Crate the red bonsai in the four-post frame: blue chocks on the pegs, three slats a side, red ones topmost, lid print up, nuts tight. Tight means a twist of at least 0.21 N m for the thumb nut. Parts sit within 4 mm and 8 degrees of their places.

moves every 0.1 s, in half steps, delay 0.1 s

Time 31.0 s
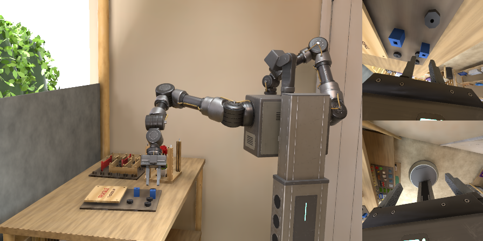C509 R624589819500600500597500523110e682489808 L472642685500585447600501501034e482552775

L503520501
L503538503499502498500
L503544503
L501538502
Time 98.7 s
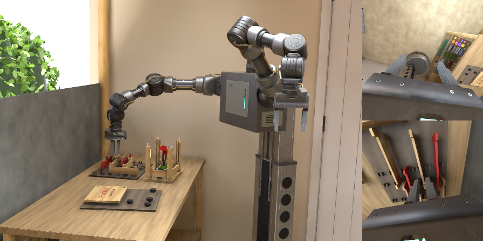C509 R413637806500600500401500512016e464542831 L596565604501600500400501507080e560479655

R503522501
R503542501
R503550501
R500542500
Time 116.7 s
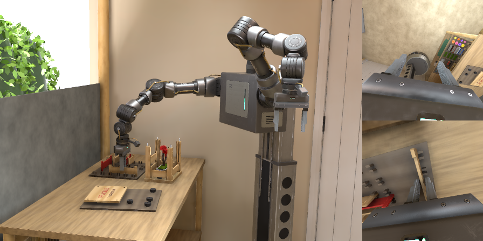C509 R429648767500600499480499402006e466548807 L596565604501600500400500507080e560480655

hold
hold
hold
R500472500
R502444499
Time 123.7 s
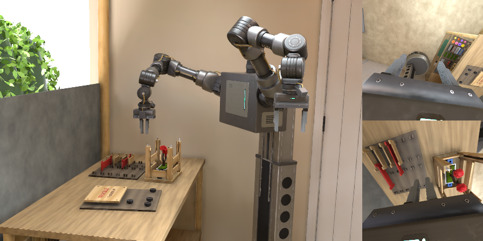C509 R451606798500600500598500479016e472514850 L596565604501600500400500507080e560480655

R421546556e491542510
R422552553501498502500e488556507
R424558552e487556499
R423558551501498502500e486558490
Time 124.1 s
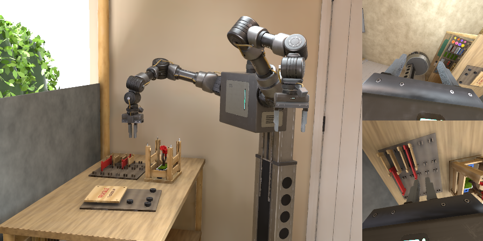C509 R432616811501600500598499480016e470524853 L596565604500600500400500507080e560480655

R423556551
R427558549501498502500e485556471
R432562545e486564463
R449562534
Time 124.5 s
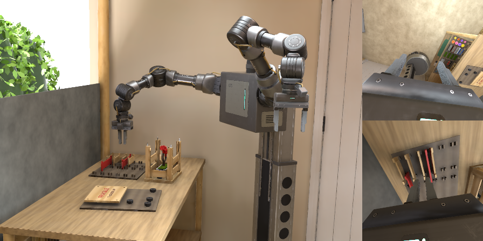C509 R417628822501600500598499481016e467536847 L596565604501600500400500507080e560479655

R470558518
R488542507
R498520501
R499504498
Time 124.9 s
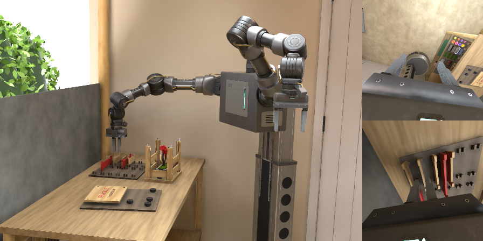C509 R412638825500600500598500481016e466543843 L596565604501600500400501507080e560479654

hold
hold
R501520497
R501540497
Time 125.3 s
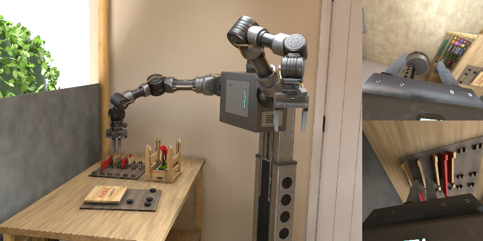C509 R412639825500600500598500481016e466544843 L596565604501600500400501507080e560479654

R504550499
R500542500500498500500
R500526500
hold
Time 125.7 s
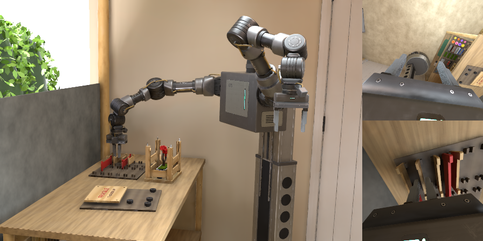C509 R412648825500600500598500482016e465550840 L596565604501600500400501507080e560479654

hold
R500498500500500500484
hold
R500500500
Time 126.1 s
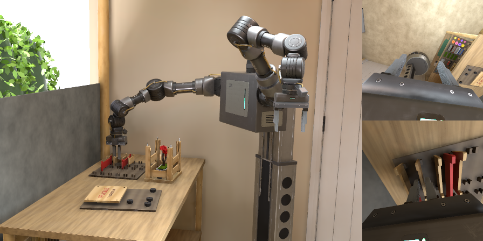C509 R412648825500600500598500482012e465550840 L596565604501600500400500507080e560479654

hold
hold
hold
R500474500
R500446500
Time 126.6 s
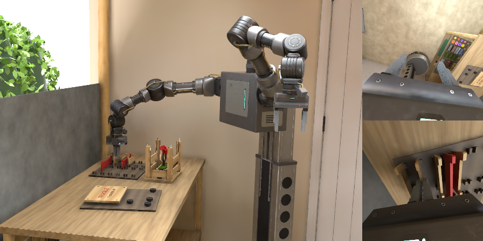C509 R412648825500600500598500482005e465549840 L596565604501600500400501507080e560479654

R502424499
R509422495500496500500
R524432474500484500500
R542452452500472500500
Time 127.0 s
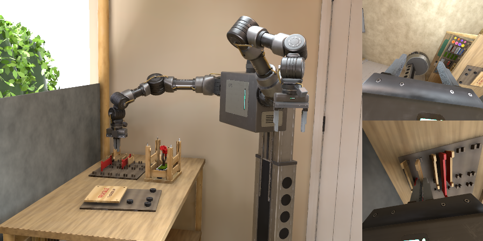C509 R413633824500600500599500484005e466538845 L596565604501600500400501507080e560479655

R553464437499466498500
R557468436499464498500
R556468434499462498500
R556470434500460500500
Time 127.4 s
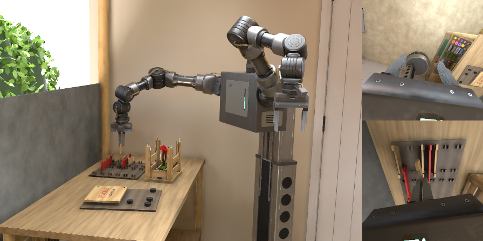C509 R423626812500600500600500508005e467531847 L596565604501600500400501507080e560479655

R556470434500462500500
R556470434500462500500
R558470433499462498500
R556470434499462498500
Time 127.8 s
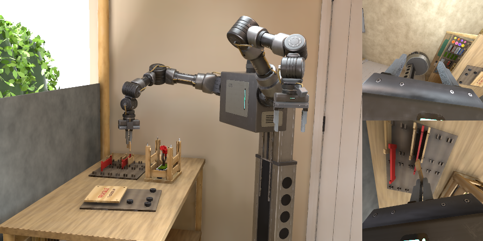C509 R435620798499600500594501535005e467526844 L596565604501600500400501507080e560479655

R556470434499462498500
R558470433500462500500
R559470435500462500500
R558470433500460500500e503468452
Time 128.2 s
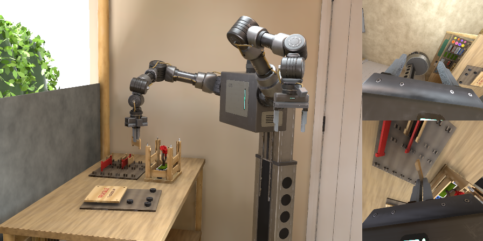C509 R445614786500600500583500556005e467522839 L596565604501600500400501507080e560479655

R556470434499460498500
R556470434501462497500
R558468433500462500500
R556470434500462500500
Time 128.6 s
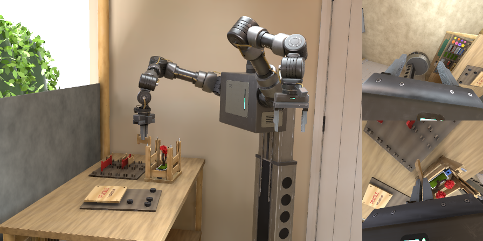C509 R456608773500600500565500576005e468516829 L596565604501600500400501507080e560479655

R556470434500462500500
R557470436500462500500
R557472436500462500500
R552480440499466498500
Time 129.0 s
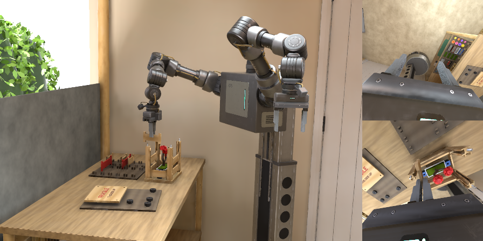C509 R469601758499600500539500592005e470510814 L596565604501600500400501507080e560479655

R537500456499476498500
R521520475500484500500
R509522490
hold
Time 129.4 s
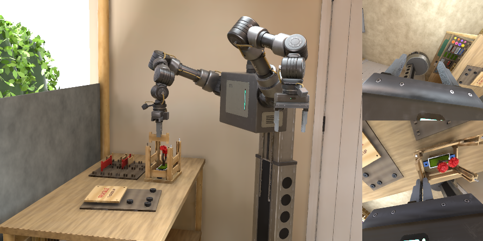C509 R476602750500600500523500597005e471511806 L596565604501600500400500507080e560479655

hold
hold
hold
R498512501
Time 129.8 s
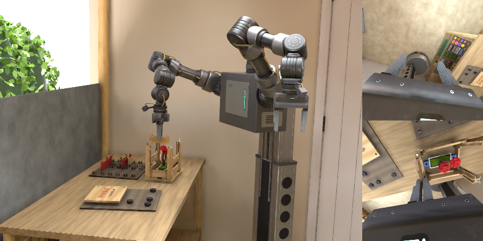C509 R476603750500600500523500597005e471511806 L596565604501600500400500507080e560479655

R496526501
R497536503
R499542503
R500560500e491538488
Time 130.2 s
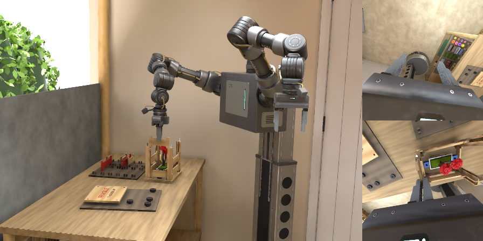C509 R476608750500600500523500597005e470516806 L596565604501600500400501507080e560479655

R500576500e491546486
R500586500
R500582500
R500570500
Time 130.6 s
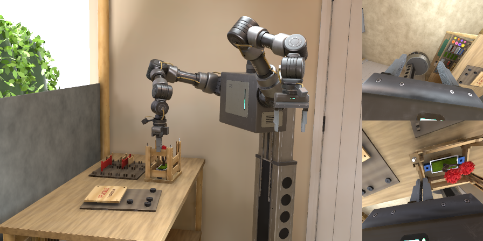C509 R476623750500600501523499597005e468526802 L596565604501600500400500507080e560480655

R501552502
R503530501
R500510500
hold
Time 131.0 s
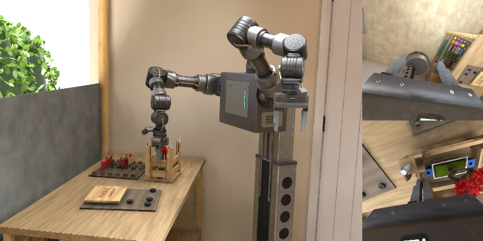C509 R476633750500600500523500597005e468532801 L596565604501600500400501507080e560480655

hold
hold
R500500500500500500511
hold
hold
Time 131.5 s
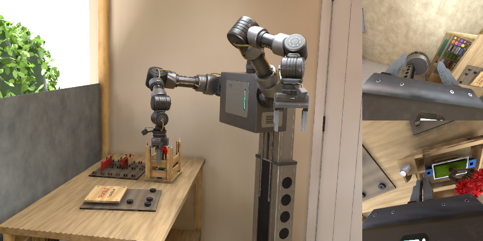C509 R476633750500600500523500597013e467532801 L596565604501600500400501507080e560480655

hold
R500482500
R500450500
R501416502500502500500
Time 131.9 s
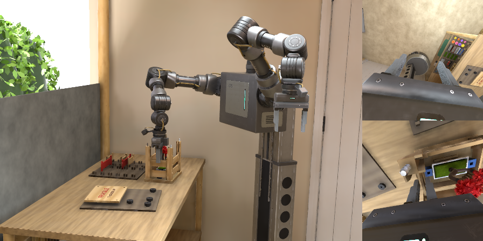C509 R476632750500600500523500597016e468531802 L596565604501600500400501507080e560480655

R499396503500504500500
R493402509500514500500
R485430516500526500500
R479458523501536502500
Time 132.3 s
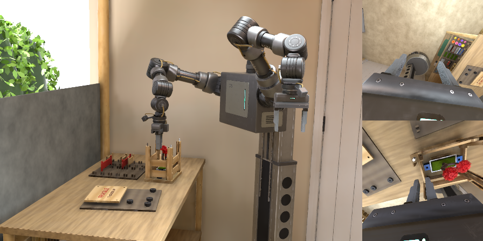C509 R475611751499600500530500595016e469516807 L596565604500600500400500507080e560480655

R475472524501542502500
R477474524501542502500
R478476526501540502500
R479480525501540502500e501486521
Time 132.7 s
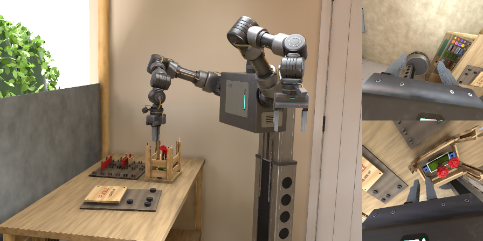C509 R470605756498600501555500583016e469514813 L596565604501600500400501507080e560480655

R478484526503542501500e506474517
R477488524503540501500e509472512
R477490524503540501500e504484516
R477492524500540500500e499496520
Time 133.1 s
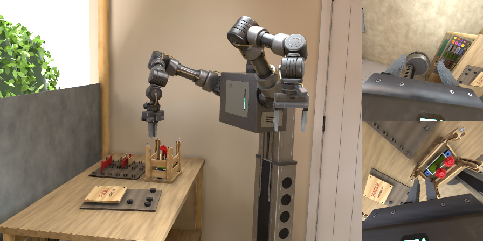C509 R465602761498600502577500564016e470509816 L596565604501600500400501507080e560480655

R478496526500542500500
R478500526503540501500
R478500526503540501500
R478500526503540501500e501496515
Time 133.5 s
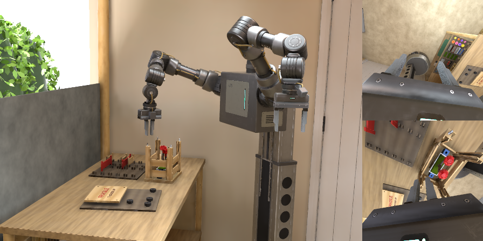C509 R461601766498600504592500540016e470510820 L596565604501600500400501507080e560479655

R478500526503542501500e505486513
R477498524503540501500e504488511
R479498523500540500500e499500515
R479500525500540500500
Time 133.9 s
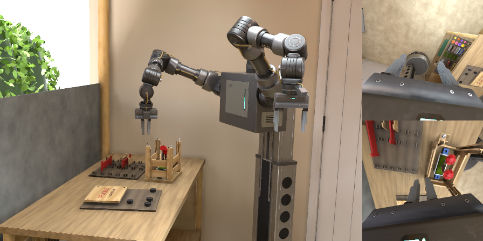C509 R456601771499600506599500512016e470509823 L596565604501600500400500507080e560479655

R478502526502540499500
R478500526503540501500
R478500526503542501500
R479498523502542499500
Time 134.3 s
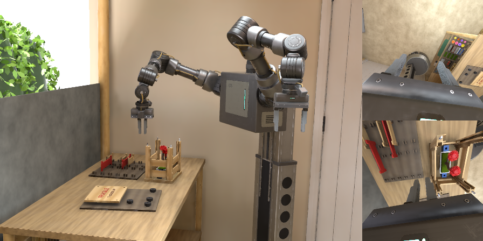C509 R452601775501600506599500487016e470510825 L596565604501600500400501507080e560479655

R479500525502540499500e500502511
R479500525502540499500e504490505
R478500526502540499500e505488507
R479498523502540499500
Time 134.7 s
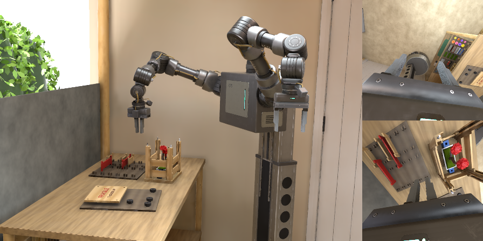C509 R447601781504600507589500455016e470510828 L596565604501600500400501507080e560479655

R479500523502542499500
R479500525502542499500
R478500526502540499500
R478500526502540499500
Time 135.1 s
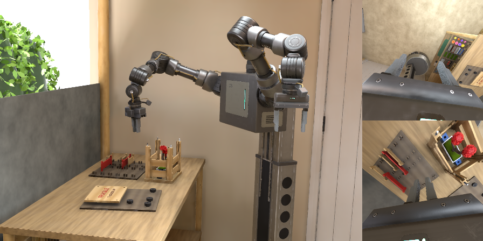C509 R443601786506600507573500431016e469511831 L596565604501600500400500507080e560479655

R479500523502540499500
R479500523502540499500
R479500523501540497500
R479500523499542498500e501496508
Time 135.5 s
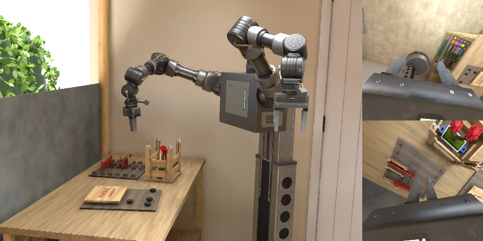C509 R439601791509599506551500414016e469514833 L596565604501600500400500507080e560479655

R479500523500542500500e503492507
R479498523500540500500
R479500523501540497500
R477500524501540497500
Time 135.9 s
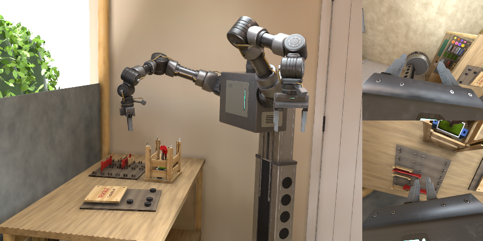C509 R435601795511599503527500404016e469513834 L596565604501600500400501507080e560479655

R477500524499540498500
R479500523500542500500
R479500523500542500500
R484500519502532499500
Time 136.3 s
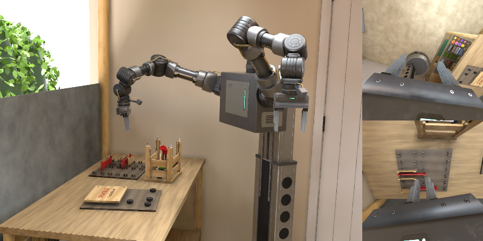C509 R430601800513599499495500400016e468516837 L596565604501600500400501507080e560479655

R491500510499516498500
R496500501500504500500
hold
hold
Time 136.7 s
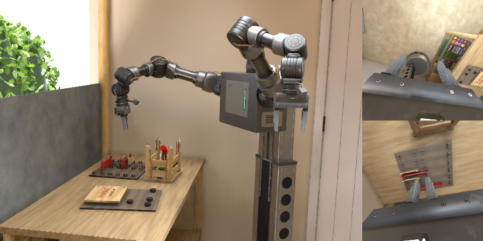C509 R428601802513599498483500401016e468517837 L596565604501600500400501507080e560479655

R493498509500516500500
R484498519499532498500e500502504
R477500524499540498500e501498504
R477500524499540498500e500502504
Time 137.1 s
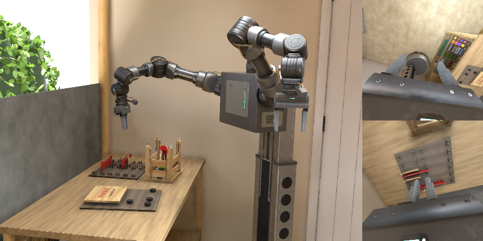C509 R426601804514599496470500405016e468517838 L596565604501600500400500507080e560479655

R478500521499540498500e498510507
R479500523499542498500e497514510
R476500522499542498500e498514507
R477500524499542498500e498512507
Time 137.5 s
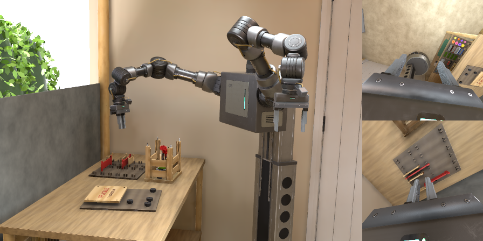C509 R421601808513599491444500417016e468519839 L596565604501600500400500507080e560479655

R477500524499540498500e500508506
R477500524500540500500e499510509
R476500522498540501500
R476500522497542499500
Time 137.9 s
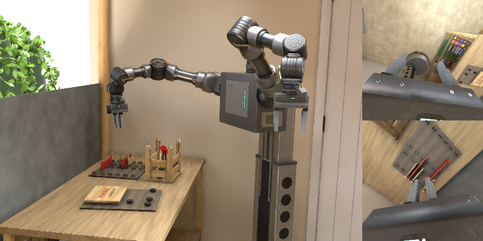C509 R417601813511599488425500434016e468521840 L596565604501600500400501507080e560479655

R475506524497542499500
R474512523500540500500e500508504
R476522522500540500500
R476532522498540501500
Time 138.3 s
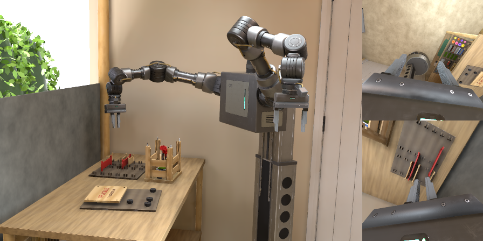C509 R411603818507598484408500461016e467524842 L596565604501600500400501507080e560480655

R475548524498540501500
R475562524497540499500
R475576524497542499500
R474586523498540501500
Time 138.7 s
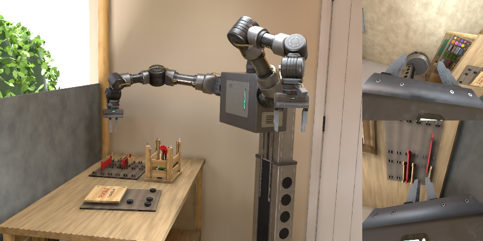C509 R406613822502598481401500489016e466534843 L596565604500600500400500507080e560479655

R476592522498538501500
R480594520498536501500
R486582514501524502500
R493564509501512502500
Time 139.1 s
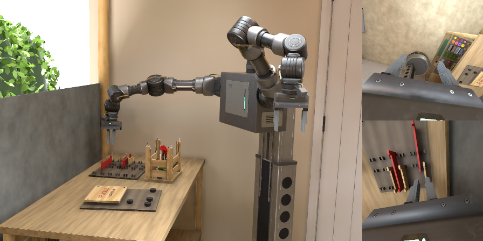C509 R402632827497598480401501516016e465549840 L596565604501600500400500507080e560479655

R496534501
hold
hold
hold
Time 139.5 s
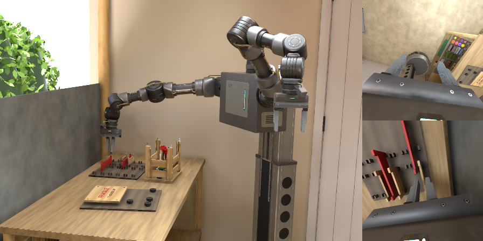C509 R401638827496598480402500518016e465552839 L596565604501600500400501507080e560479655

hold
R500520500
R500540500500502500500
R502548499
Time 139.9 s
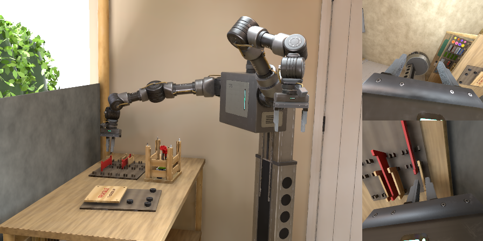C509 R401639827496598480402500518016e465553838 L596565604501600500400500507080e560479655

R500540500
R500524500
hold
hold
